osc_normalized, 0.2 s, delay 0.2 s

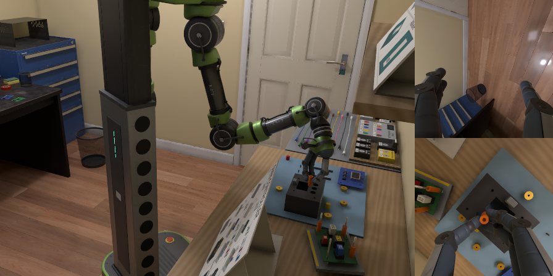R 262 -617 973, -24 -2 -97, 20 98 -7, 2, tips 0 -11 145, 12 12 147, -12 5 145. L 217 648 767, 54 41 -74, -62 -40 -67, 126, tips 0 75 145, 12 -74 147, -12 -74 147. Base. Camera -723 -1295 1620, 56 72 -41, 80 -60 3

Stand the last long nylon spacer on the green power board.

[-0.187, -0.226, 0.025, 0.006, -0.002, -0.030, 1.00, 0.000, 0.000, 0.000, 0.000, 0.000, 0.000, 0.000, 0.000, 0.000, 0.000, 0.000, 0.000, 0.000, 0.000, 0.000, -1.00, 0.000, 0.000, 0.000, 0.000, 0.000, 0.000, 0.000, 0.000, 0.000, 0.000, 0.000, 0.000]
